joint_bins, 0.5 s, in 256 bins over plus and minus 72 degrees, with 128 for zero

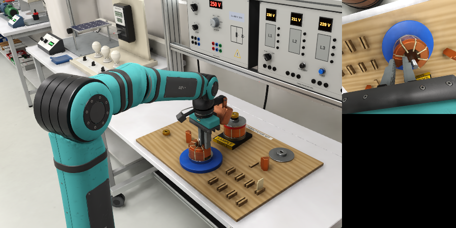R joints -32 0 113 1 65 23, 545 312 101, 1 3 -100, -16 99 3, 17. Camera 30 -612 796, 35 81 -47, 90 -44 -9

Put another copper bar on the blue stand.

128 128 128 128 128 128 75
